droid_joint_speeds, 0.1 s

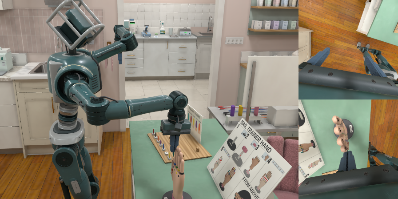R joints 82 74 -78 85 -92 96 -83, 443 -486 220, -4 0 -100, -100 -6 4, 2. L joints 113 -9 80 107 64 96 79, 294 494 376, 0 0 -100, 0 -100 0, 110. Torso joints 496. Base. Camera 174 -1506 801, 15 93 -33, 99 -16 1

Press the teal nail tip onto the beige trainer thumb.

[-0.04, 0.00, -0.01, 0.00, -0.01, -0.06, 0.00, 1.00, 0.00, 0.00, 0.00, 0.00, 0.00, 0.00, 0.00, 0.00, 0.000, 0.000, 0.000, 0.00]
